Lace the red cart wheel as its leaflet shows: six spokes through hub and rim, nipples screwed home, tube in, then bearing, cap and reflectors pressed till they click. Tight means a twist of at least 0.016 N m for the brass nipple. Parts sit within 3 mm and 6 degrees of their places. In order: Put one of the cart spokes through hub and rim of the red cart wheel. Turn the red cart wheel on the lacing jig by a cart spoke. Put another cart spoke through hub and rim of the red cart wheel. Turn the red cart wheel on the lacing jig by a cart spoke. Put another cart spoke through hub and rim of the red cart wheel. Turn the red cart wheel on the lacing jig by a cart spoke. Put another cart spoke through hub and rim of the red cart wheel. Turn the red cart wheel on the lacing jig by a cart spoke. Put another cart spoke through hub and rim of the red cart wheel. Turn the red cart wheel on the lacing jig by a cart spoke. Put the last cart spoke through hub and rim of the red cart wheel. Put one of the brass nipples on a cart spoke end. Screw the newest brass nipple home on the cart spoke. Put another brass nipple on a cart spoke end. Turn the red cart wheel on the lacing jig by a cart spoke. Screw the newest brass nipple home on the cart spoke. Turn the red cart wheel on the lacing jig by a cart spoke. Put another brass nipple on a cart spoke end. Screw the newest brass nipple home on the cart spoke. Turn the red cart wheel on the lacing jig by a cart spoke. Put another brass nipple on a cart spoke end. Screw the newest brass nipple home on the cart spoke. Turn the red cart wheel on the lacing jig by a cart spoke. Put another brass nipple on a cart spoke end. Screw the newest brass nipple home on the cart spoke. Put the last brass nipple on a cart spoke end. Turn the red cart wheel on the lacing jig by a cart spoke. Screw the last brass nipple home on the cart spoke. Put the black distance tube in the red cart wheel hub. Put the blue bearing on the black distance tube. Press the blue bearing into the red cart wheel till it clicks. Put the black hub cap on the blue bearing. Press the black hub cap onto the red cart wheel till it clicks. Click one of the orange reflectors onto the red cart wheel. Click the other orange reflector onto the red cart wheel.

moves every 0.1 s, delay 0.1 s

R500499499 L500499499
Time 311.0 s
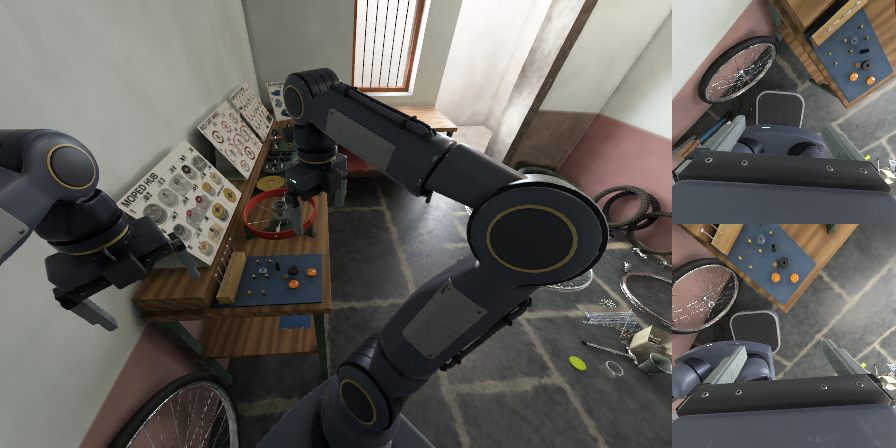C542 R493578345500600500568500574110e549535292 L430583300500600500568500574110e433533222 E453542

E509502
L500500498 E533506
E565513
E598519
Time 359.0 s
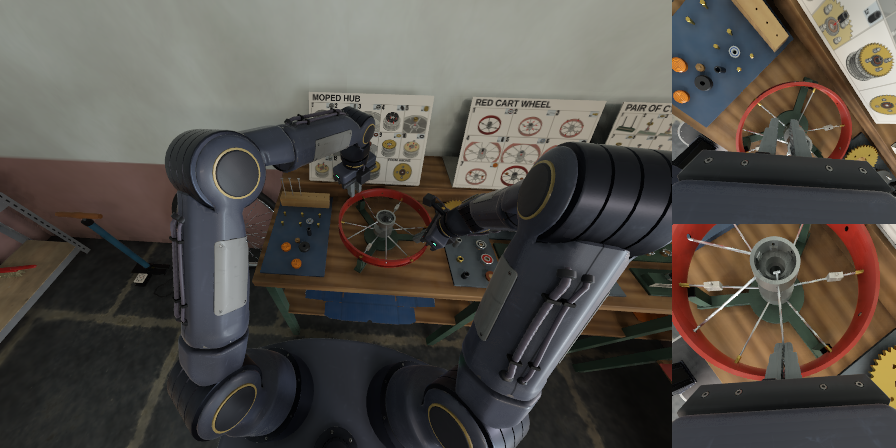C552 R565648354470590532558491581002e562536288 L513620378505598521580483558016e463542307 E505552

R503500497 L480491501515509507500
R503500497 L479493502514510507500e486488484
R502500497 L478495503514509507500
R502500497 L477497503514509507500
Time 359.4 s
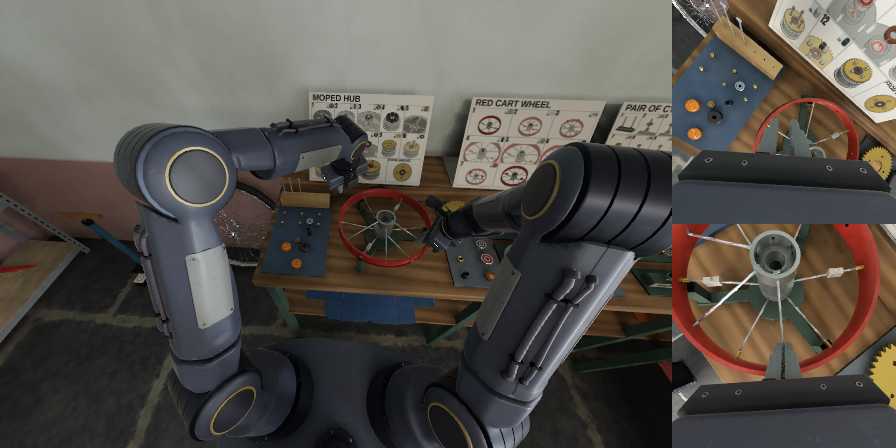C552 R566649353470590532558491581002e563536288 L504618380499591542589482541016e458537298 E505552

L477498504514509507500
L474500506514509507500
L472503508515510506500
L470506509515510506500
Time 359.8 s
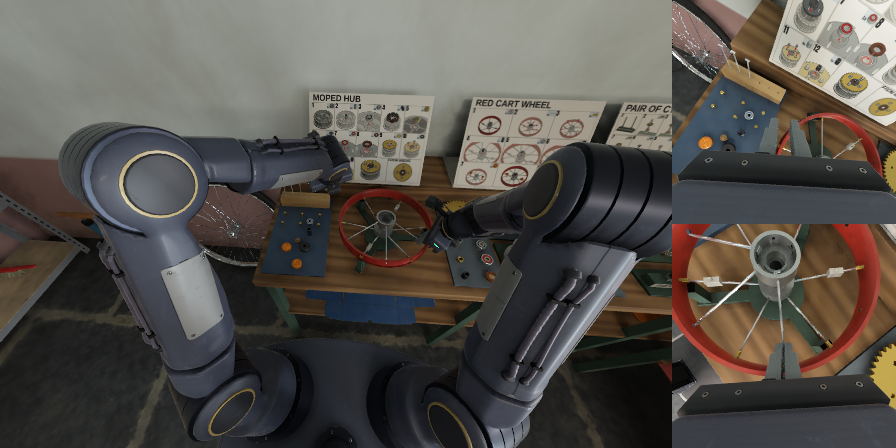C552 R566649353470590532558491581002e563536288 L492619383499578563596484522016e454533292 E505552

L470508510514509507500
L475507508511508506500
L480506506509506504500
L481504506508505504500
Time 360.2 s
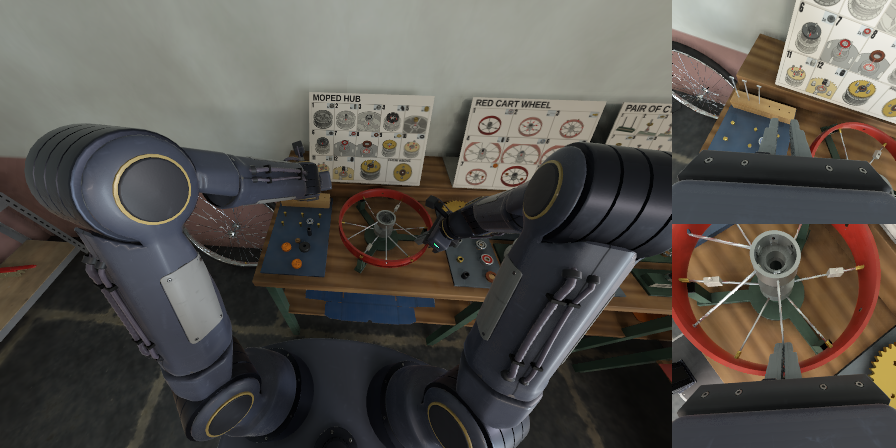C552 R566649353470590532558491581002e563536288 L481622387500567574599489509016e455532289 E505552

L482505506508506505500
L481507506508506504500
L482507507508505504500e472508517
L482506509509505504500e466511519
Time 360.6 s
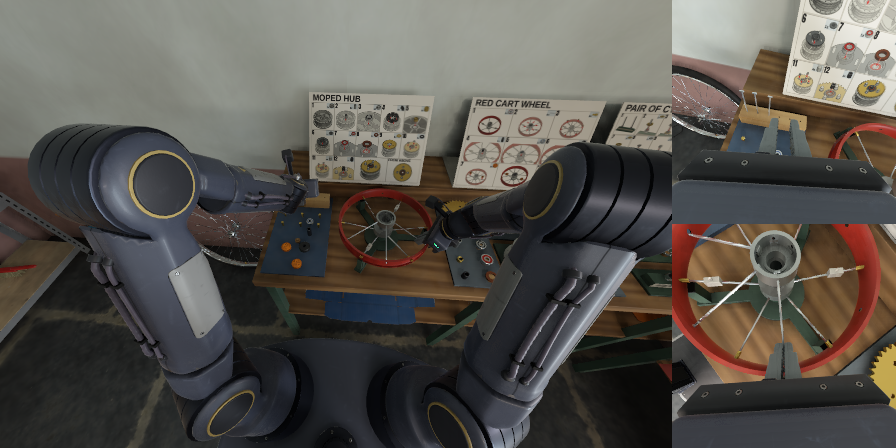C552 R566649353470590532558491581002e563536288 L474625390502559581600495501016e450534293 E505552

L484511515509506503500e467517526
L487516523508506503500e470523533
L492520529505504502500e477527536
L498521528502502501500e485527533
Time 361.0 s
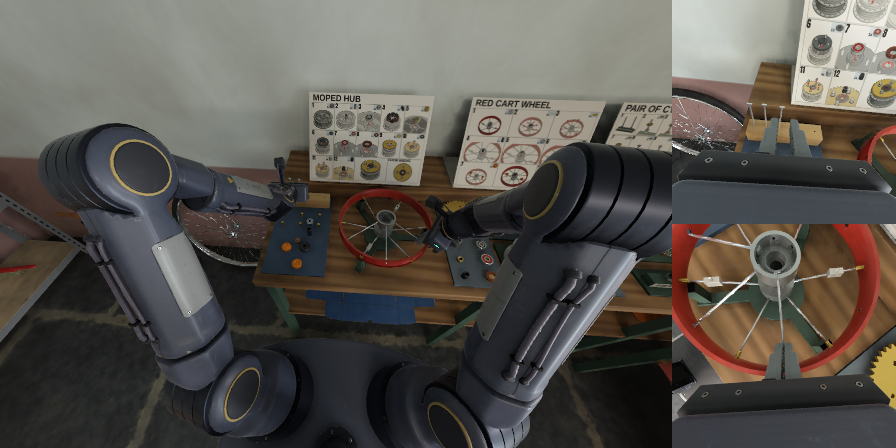C552 R566649353470590532558491581002e563536288 L468632399506551586600499493016e438543305 E505552

L501513517e493518521
L501504506
hold
hold
